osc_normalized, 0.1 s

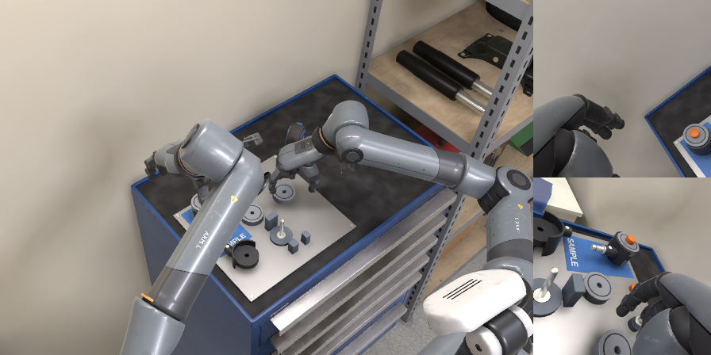R 603 -191 57, 1 0 -100, 67 74 1, 48, tips 17 2 124, 28 90 125, 6 44 75, -13 40 67. L 601 87 266, 0 0 -100, -100 0 0, 96, tips 17 13 122, 29 -106 123, 6 -107 125, -18 -107 121. Base. Camera -6 448 1100, 48 -44 -76, -64 -76 4

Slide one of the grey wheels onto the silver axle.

[0.033, 0.006, 0.001, 0.003, 0.007, 0.066, -0.01, 0.000, 0.000, 0.000, 0.000, 0.000, 0.000, 0.000, 0.000, 0.000, 0.000, 0.000, 0.000, 0.000, 0.000, 0.000, 0.000, 0.000, 0.000, -1.00, 0.000, 0.000, 0.000, 0.000, 0.000, 0.000, 0.000, 0.000, 0.000, 0.000, 0.000, 0.000, 0.000, 0.000, 0.000]
